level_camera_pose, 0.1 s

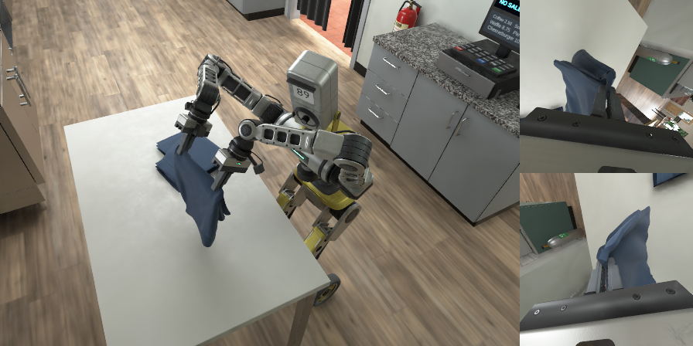R -231 823 897, -42 81 -41, 63 59 51, 7. L -104 822 741, -49 81 -32, -63 -58 -51, 5. Base. Camera 1937, 2 72 70, 100 -3 0
R442706474458581459563559551007 L474706435451581468437442449005 B500500500

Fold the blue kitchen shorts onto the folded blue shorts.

R440706473452575455559566548007 L472706433446575463442434452000
